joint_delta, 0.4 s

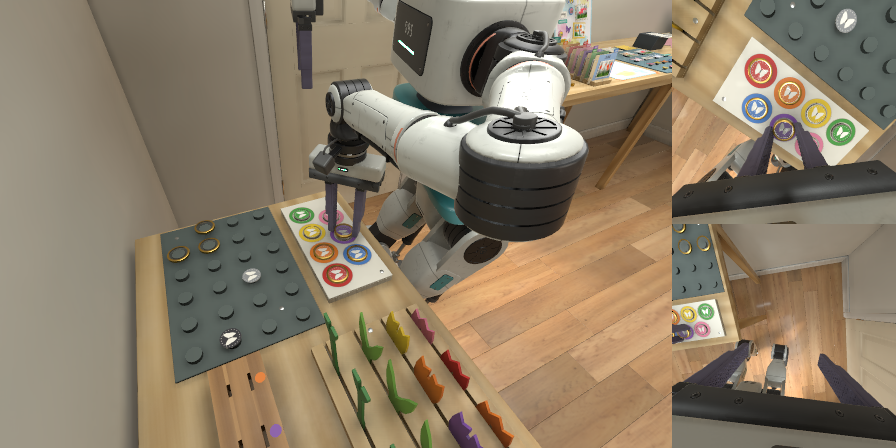R joints 116 40 -88 117 -64 97 -101, 348 -134 1030, 0 0 -100, 0 -100 0, 128. L joints 93 61 -103 138 -97 82 -40, 301 216 836, 0 0 -100, 88 -47 0, 40. Torso joints 310. Base. Camera 398 703 1285, -12 -74 -67, -99 14 2

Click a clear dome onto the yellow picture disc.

L492499495498488494500489 B500500500
